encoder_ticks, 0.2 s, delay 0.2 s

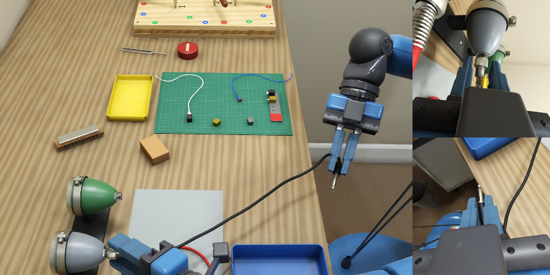R joints -17 -24 139 36 -80 -45, 333 -3 83, 30 70 -64, 92 -40 0, 11. L joints 10 19 74 74 -53 -2, 707 150 73, 73 -65 -20, -1 -31 95, 27. Torso joints 609. Base. Camera 593 554 709, -3 -71 -70, -100 4 0
1856,1780,3624,2462,1140,1540,11,2158,2259,2888,2886,1449,2027,27,609,0,0,2048

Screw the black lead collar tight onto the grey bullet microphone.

1856,1780,3625,2461,1140,1540,0,2164,2263,2851,2969,1448,2005,7,609,0,0,2048
